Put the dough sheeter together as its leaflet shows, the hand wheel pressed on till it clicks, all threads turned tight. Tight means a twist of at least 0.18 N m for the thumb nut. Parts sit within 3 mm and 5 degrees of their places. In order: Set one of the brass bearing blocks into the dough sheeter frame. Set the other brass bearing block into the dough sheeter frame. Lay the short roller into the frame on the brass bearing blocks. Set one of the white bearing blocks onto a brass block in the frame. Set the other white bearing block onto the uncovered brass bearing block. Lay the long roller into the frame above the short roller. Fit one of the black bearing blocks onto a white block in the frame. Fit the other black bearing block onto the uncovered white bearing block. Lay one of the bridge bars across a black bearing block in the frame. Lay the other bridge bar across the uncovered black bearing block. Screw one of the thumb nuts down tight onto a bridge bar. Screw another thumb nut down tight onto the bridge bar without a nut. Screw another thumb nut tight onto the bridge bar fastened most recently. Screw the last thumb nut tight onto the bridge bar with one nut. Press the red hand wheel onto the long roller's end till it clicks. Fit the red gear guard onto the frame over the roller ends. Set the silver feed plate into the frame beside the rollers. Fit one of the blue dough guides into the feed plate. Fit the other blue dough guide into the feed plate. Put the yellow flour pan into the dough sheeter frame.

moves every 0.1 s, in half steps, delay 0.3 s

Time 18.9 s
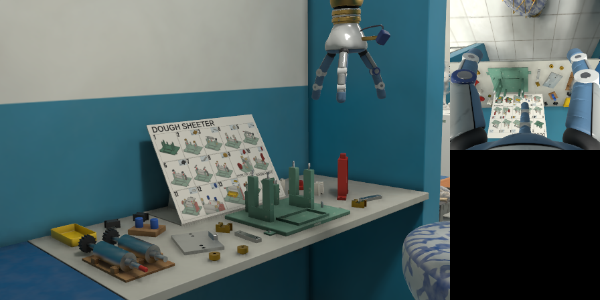C508 R566512528500600500401500483142t500418647i571541647m429541647e621447468

hold
R500494500
R500482500e500482500
R500464500e500464500
R500450500e500454500
R500448500e500456500
R500450500e500458500
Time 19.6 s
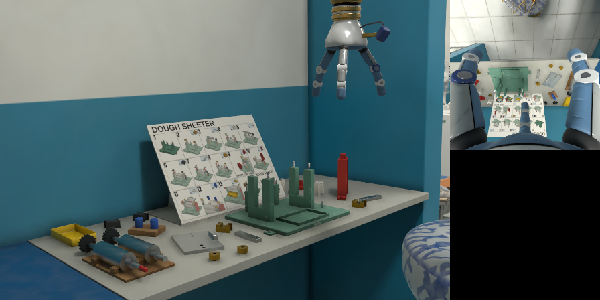C508 R566508528500600500401500483142t500418647i571541647m429541647e621443468

R500458500e500458500
R500462500e500458500
R500470500e500458500
R500482500e500470500
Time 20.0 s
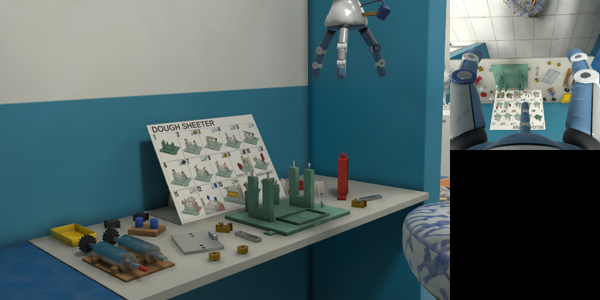C508 R566498528500600500402500483142t500418647i571541647m429541647e621434468

hold
R500500500
hold
hold
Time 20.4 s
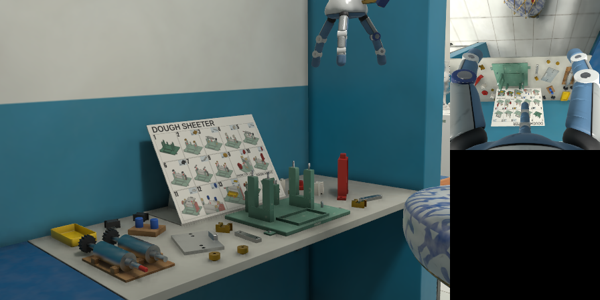C508 R566494528501600500401500483142t500418647i571541647m429541647e621428468

R509522525500494500500t500502500i498499500m502499500
R519548555500486500500t500508500i493496500m507496500
R526576579500480500500t500512500i490494500m510494500
R530588589500476500500t500511500i491495500m509495500
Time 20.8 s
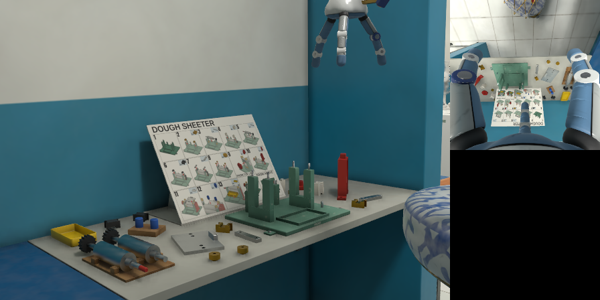C508 R567495529500600500402500481142t500419647i570541647m430541647e621428469

R533596595501476499500t500508500i491495500m509495500
R533598597503476500500t500506500i491495500m509495500
R533598597503476500500t500505500i491495500m509495500
R533598597503474500500t500505500i491495500m509495500
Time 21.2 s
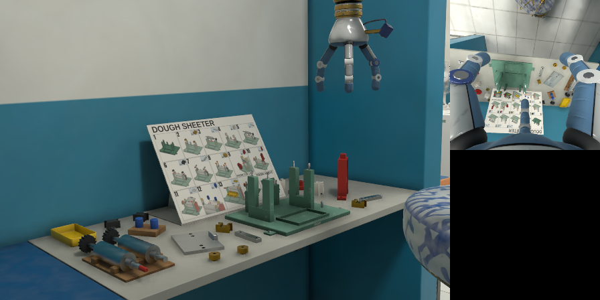C508 R573516549501600499407500464117t500433647i558533647m442533647e611431479

R533600597503474500500t500507500i491495500m509495500
R534600599501476501500t500507500i491494500m509494500
R533598597501476501500t500508500i490494500m510494500
R533598597503474500500t500508500i490494500m510494500
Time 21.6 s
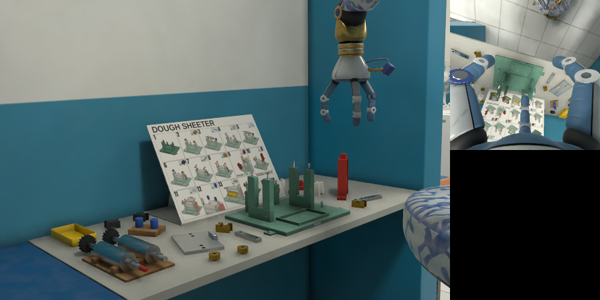C508 R579534567501600499414500449099t500439647i548528647m452528647e602439496

R530598597503474500500t500508500i490494500m510494500
R532600599504476501500t500508500i489494500m511494500
R533600597504476501500t500509500i489494500m511494500
R533598597503474500500t500512499i495497499m505497499
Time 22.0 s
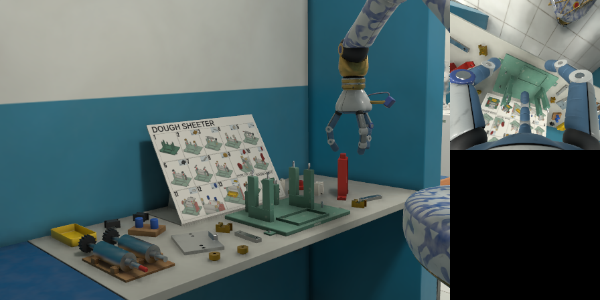C508 R587557589501600498426500433072t500450647i535520647m465520647e599454517

R533598597503474500500t500512499i495497499m505497499
R530594592501476501500t500512500i497498500m503498500
R523582571503482503500t500501499i496498499m504498499
R516564547504488501500t500505499i489494497m511494497
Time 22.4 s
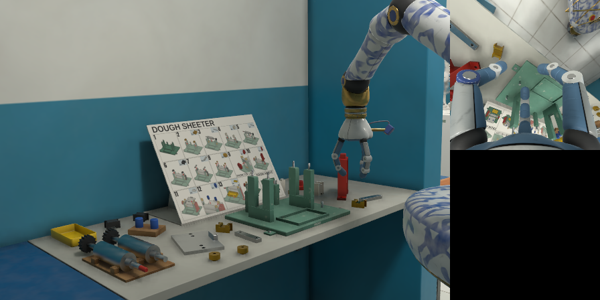C508 R593574606502600499437500422052t500462646i528516646m472516646e602476535

R506536523t500504500i499500500m501500500
Rt500505500i496498499m504498499
Rt500510497i491495496m509495496
Rt500499500i503501501m497501501
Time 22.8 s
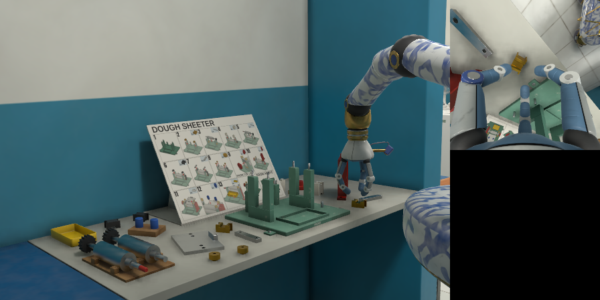C508 R596588617501600499445500417036t500469646i520512645m480512645e606494543

Rt500499501i506503502m494503502
hold
Rt500491501i497499501m503499501
hold
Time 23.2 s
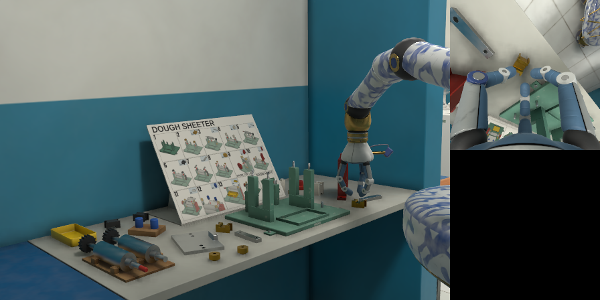C508 R596588617501600500445500417038t500471646i523513646m477513646e606494543

hold
hold
Ri499499500m501499500
hold
